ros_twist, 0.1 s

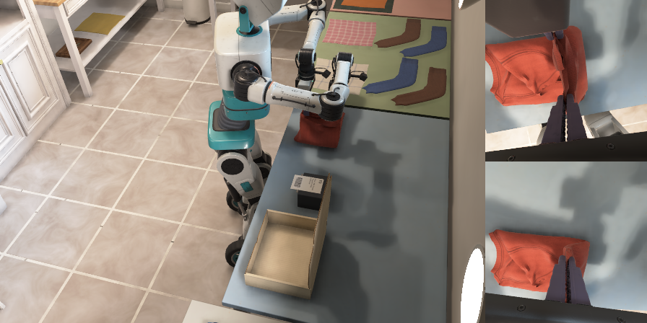R 410 -84 129, -8 -8 -99, -30 -95 10, 4. L 293 -48 130, 1 -11 -99, -30 -95 10, 4. Base. Camera 92 -1706 1452, -4 72 -69, 100 -1 -7

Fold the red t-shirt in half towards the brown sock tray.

right_twist: {linear: {x: 0.016, y: 0.060, z: -0.024}, angular: {x: -0.12, y: 0.04, z: 0.00}}
right_gripper: {position: 0.001}
left_twist: {linear: {x: 0.021, y: 0.058, z: -0.020}, angular: {x: -0.19, y: -0.01, z: 0.00}}
left_gripper: {position: 0.002}
cmd_vel: {linear: {x: 0.000, y: 0.000}, angular: {z: 0.00}}
